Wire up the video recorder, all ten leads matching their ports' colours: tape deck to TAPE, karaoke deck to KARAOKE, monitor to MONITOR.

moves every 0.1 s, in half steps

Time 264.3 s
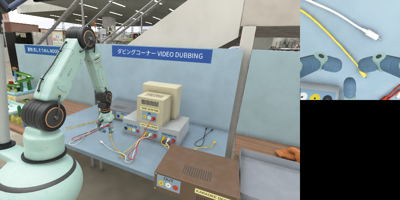C518 R435639512504599512425495566025t500479633i518510632m482510633e420499469

R418538496476450505500
R446548497482466506500
R476548498488480504500
R494530499494492502500
R500510500
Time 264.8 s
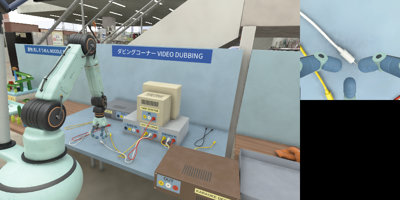C518 R425649511500600499412500548025t500479633i518510632m482510633e418506480

hold
hold
R511516495500498500500
R519532489500496500500
R516536491501496502500
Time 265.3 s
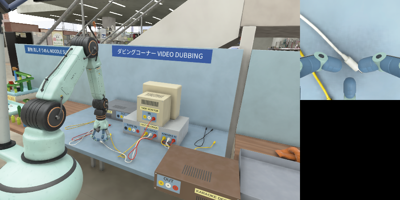C518 R428654509499600499411500546025t500479633i518510632m482510633e420509481

R506532498
R500526500
R500518500
R500510500
hold
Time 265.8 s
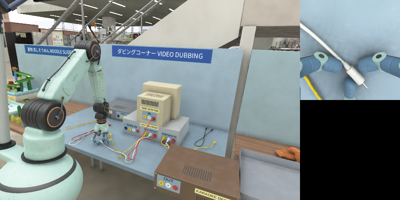C518 R428658509499600500411499546025t500480632i518510632m482510632e422513485

hold
Rt500504500i496498500m504498500
hold
Ri496498500
Rt500503501i496498501m504498501
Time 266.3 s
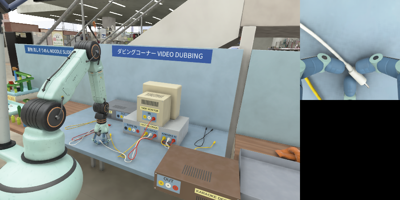C518 R428658509499600500411499546017t500483632i514509632m486508632e422513485

Rt500503501i496498501
Rt500503500i501500500m504498500
Rt500504500m499500500
Rt500503498i495497497m504498497
Rt500505496i490494494m508495494
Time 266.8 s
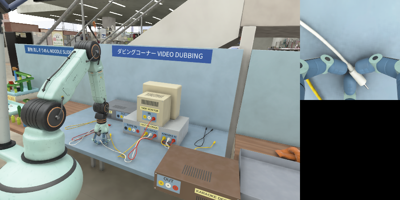C518 R428658509499600500411499546012t500487632i513508632m488506632e422513485

Rt500507495i486492492m512493492
hold
hold
Ri488493492
hold
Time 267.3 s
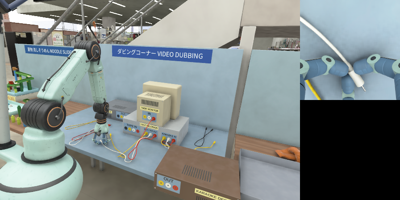C518 R428659509499600500411499546008t500489631i512507632m490503630e422513485

hold
R500492500500500497500
R503480500
R504460499506504498500
R509444499512512499500
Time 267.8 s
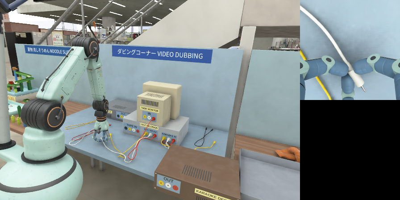C518 R429652509501600503412499548007t500489631i512506632m490502630e421509482

R528430497519526499500
R548428497523540498500
R568438498525550497500
R579454497524554495500
R585466497523554491500
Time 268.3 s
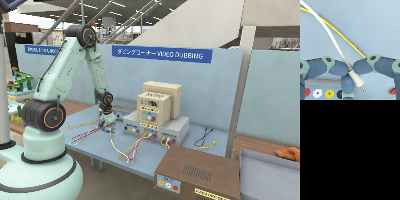C518 R445636509510597523439488578007t500489631i512506632m490502630e422497466

R586472496521554487500
R588476495518554487500
R588478498514552485500
R588476498511552485500
R588476498508554484500
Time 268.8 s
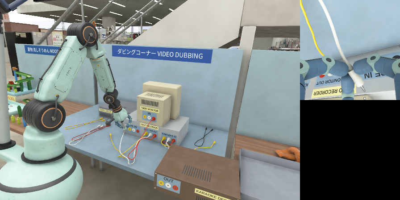C518 R467630509531591527476480595007t500489631i512506632m490502630e425495461

R589474500508552484500
R592472500508552487500
R588472502507548490500
R580476508507542492500
R560486521506530495500
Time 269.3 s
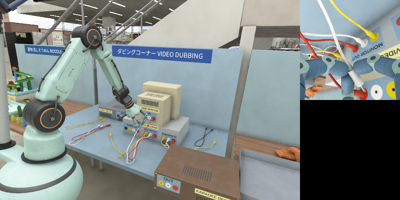C518 R493622510551585514520473594007t500489631i512506632m490502630e430498462

R541500532505518496500
R525506531503508498500
R514506522
R505502511502500499500
hold
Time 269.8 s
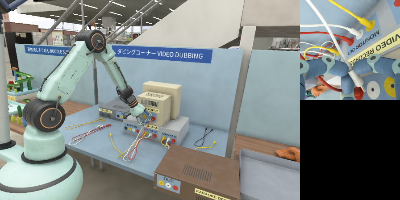C518 R498623516552584512526471592007t500489631i512506632m490502630e433502466

hold
hold
R504504505499498488500
R505506511495498476500
R505506514494498472500
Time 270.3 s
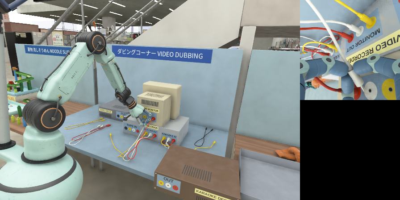C518 R499624517561578511521470593007t500489631i512506632m490502630e432503469

R508506514496496474500
R514502512498496484500
R517500513
R513498508502500499500
hold
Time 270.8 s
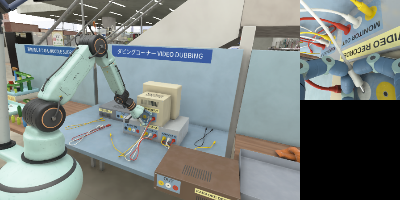C518 R502624520568572512517469594007t500489631i513506632m491501630e433507473

hold
hold
R502500503
R504500502
R504500502
